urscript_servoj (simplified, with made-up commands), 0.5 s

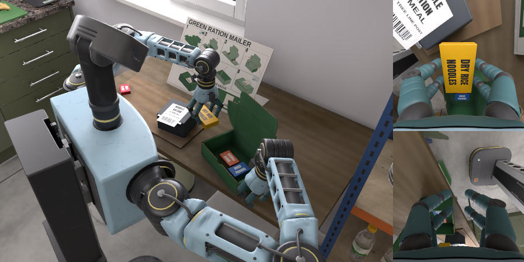R joints 106 74 -104 133 -81 77 60, 359 -201 987, 1 21 -98, -100 4 0, 23, tips 19 -20 131, 19 19 131, -19 19 131, -19 -20 131. L joints 95 48 -95 108 -87 88 56, 453 172 979, 0 1 -100, 100 -7 0, 50, tips 19 33 131, 19 -34 131, -19 -33 131, -19 33 131. Torso joints 706. Base. Camera -134 -633 1815, 42 61 -68, 83 -56 1
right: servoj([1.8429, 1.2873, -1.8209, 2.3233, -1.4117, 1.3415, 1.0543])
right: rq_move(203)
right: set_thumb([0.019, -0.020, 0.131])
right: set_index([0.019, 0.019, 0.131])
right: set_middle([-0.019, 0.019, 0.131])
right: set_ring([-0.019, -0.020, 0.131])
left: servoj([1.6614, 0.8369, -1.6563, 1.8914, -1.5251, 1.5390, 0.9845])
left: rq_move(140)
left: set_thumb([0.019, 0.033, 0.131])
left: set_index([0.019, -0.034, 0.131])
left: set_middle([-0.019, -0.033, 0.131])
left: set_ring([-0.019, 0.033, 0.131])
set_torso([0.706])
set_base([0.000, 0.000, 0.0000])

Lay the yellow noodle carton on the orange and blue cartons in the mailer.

right: servoj([1.8466, 1.2885, -1.8176, 2.3233, -1.4036, 1.3455, 1.0535])
right: rq_move(202)
right: set_middle([-0.019, 0.020, 0.131])
right: set_ring([-0.019, -0.019, 0.131])
left: servoj([1.6211, 0.3872, -1.6605, 1.6568, -1.5336, 1.4937, 1.2164])
left: rq_move(175)
left: set_thumb([0.019, 0.025, 0.130])
left: set_index([0.019, -0.022, 0.129])
left: set_middle([-0.019, -0.022, 0.129])
left: set_ring([-0.019, 0.022, 0.129])
set_torso([0.703])
